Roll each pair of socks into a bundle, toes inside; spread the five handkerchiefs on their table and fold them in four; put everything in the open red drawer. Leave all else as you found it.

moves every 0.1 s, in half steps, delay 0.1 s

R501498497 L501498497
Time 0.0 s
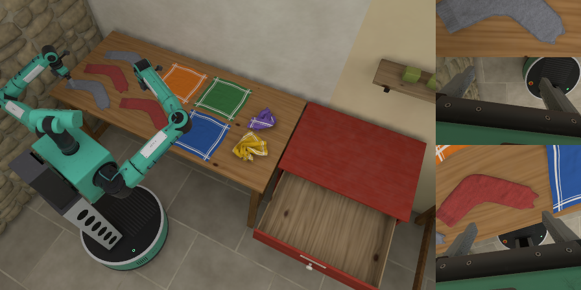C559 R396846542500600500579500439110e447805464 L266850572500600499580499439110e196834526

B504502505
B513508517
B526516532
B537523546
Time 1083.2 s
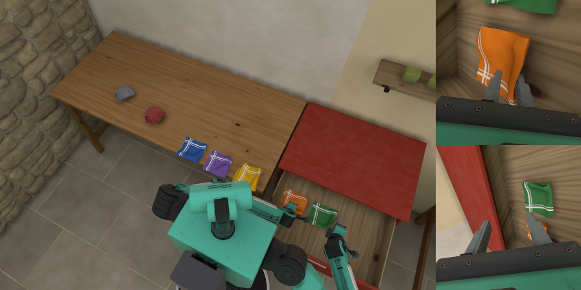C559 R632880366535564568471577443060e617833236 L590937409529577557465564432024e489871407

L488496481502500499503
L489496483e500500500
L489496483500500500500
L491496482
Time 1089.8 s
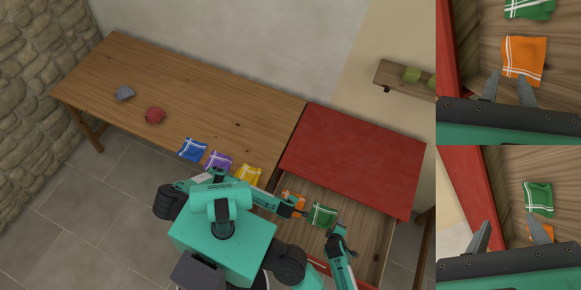C559 R632880366535564568471577443060e617833236 L587906405534581548454558433031e486864420

L489438501496494505503
L487442502495494503500
L486448503495494503503
L486454503496494502500e508484512
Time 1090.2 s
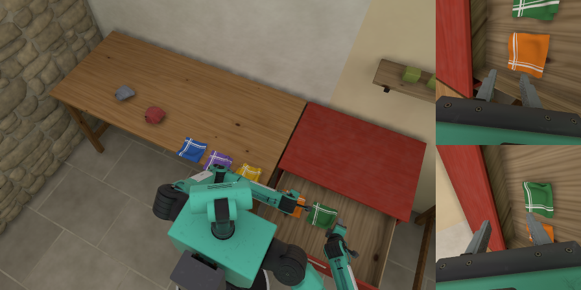C559 R632880366535564568471577443060e617833236 L586893405529584546455555429039e488861422

L484458504496494502503
L483468506496494505500
L481478507496496505500
L478484509495498503500
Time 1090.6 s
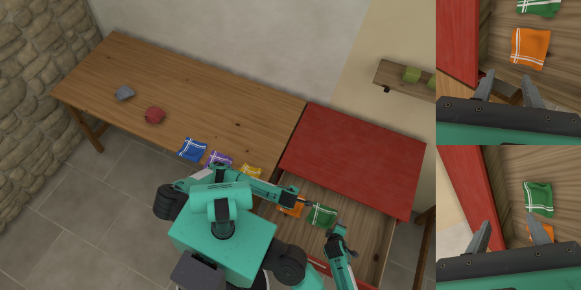C559 R632880366535564568471577443060e617833236 L583884406525586544457551425045e489858425

L471490513495498503500
L462494517493498504500
L453494522493498504500
L443494529493500504500
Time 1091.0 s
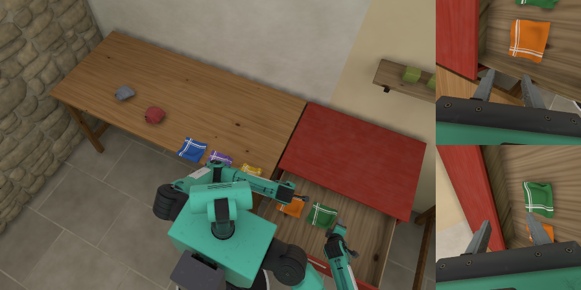C559 R632880366535564568471577443060e617833236 L578882409523588541457547423045e484858427

L437494535493500504503
L430494538493498504500
L424494541493498504500
L421496543494498505500
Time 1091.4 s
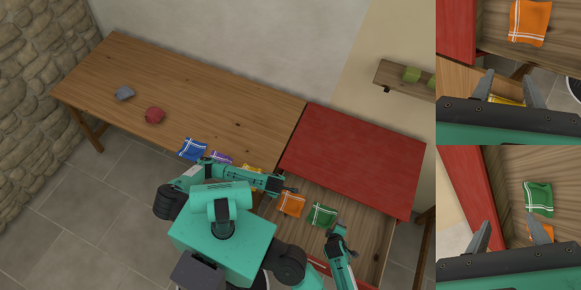C559 R632880366535564568471577443060e617833236 L563881416520591536457541420048e472859432

L417496545494500505500
L415496548493500504500
L413496549493498504500
L412498547494498505500
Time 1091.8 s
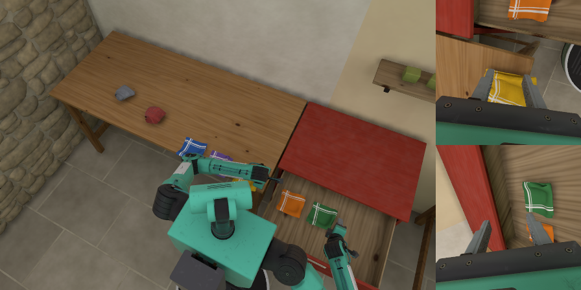C559 R632880366535564568471577443060e617833236 L546880427517594531456535417048e453859438

L414498546494500505500
L418498546493500504500
L420498545493498504503
L423498544493498504500
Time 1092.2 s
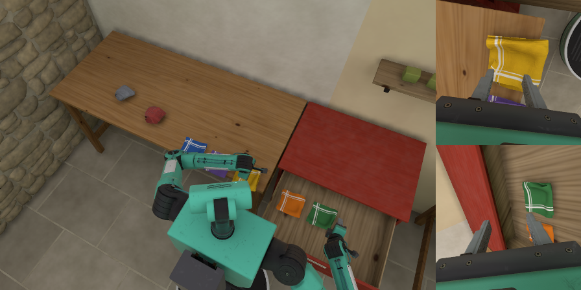C559 R632880366535564568471577443060e617833236 L529880436514595526455530416048e433855440

L433498536495500503500
L459500521496500502500
L486500507498498501503
hold
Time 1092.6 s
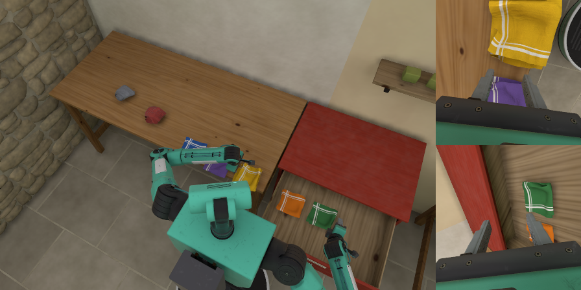C559 R632880366535564568471577443060e617833236 L514880445512597521455525414051e418851440

L499498498501500502500
hold
hold
hold
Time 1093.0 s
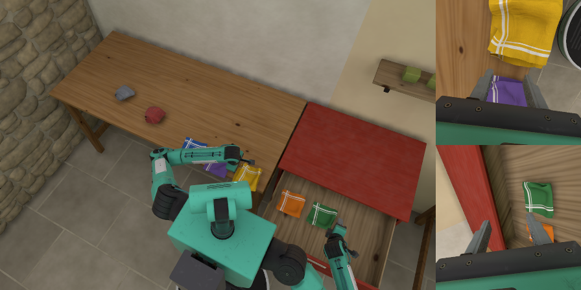C559 R632880366535564568471577443060e617833236 L514880445511597521456524414051e418851440

hold
hold
L499500498
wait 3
L471500517498500501500
L441500535496500502500
L425502543495500503500
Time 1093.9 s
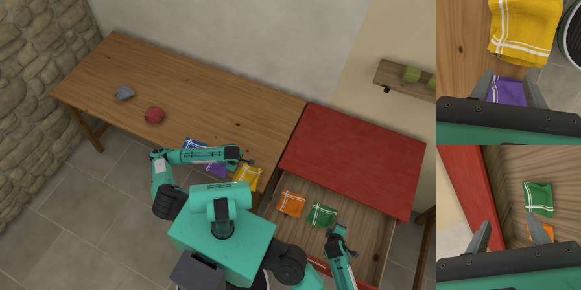C559 R632880366535564568471577443060e617833236 L513880445511597521455524414051e416850440

L425502543495500503500
L424504545495500503500
L425504547495500503500
L424504548495500503500
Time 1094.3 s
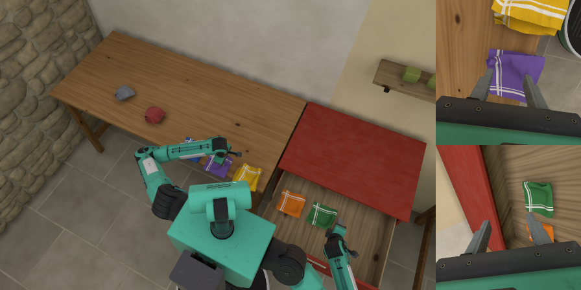C559 R632880366535564568471577443060e617833236 L496881456508598517455519413051e400843437

L424506548495500503500
L425508547495500503500
L427508546493500504500
L431508544495500503500
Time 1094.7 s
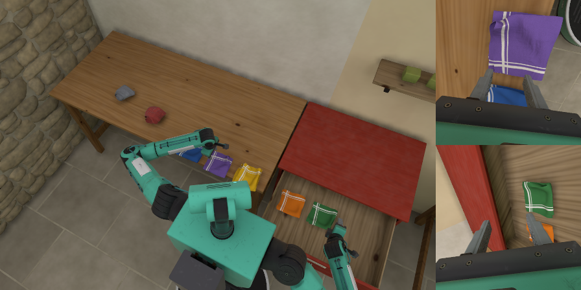C559 R632880366535564568471577443060e617833236 L481882465507599513455515412051e387834433

L433510541495500503500
L439510538495500503500
L442508536495500503500
L448508534495500503500
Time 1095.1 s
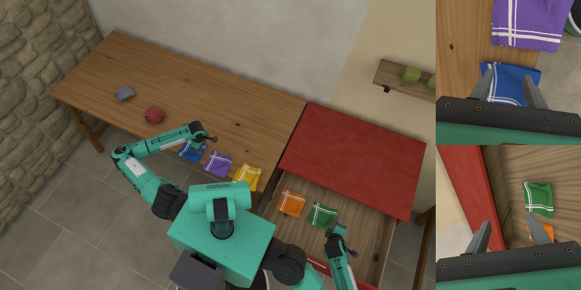C559 R632880366535564568471577443060e617833236 L464885476504600508455509411051e379828430

L454510528496500505500
L462512522496500505500
L469512518495500503500
L477510512495500503500
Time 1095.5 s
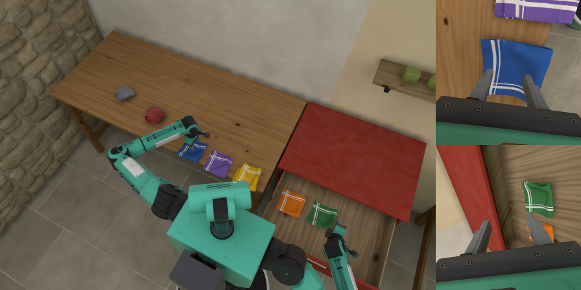C559 R632880366535564568471577443060e617833236 L454888483502600504454504411051e376826428

L487510505495500503500
L494512501
L498512501
L499514498
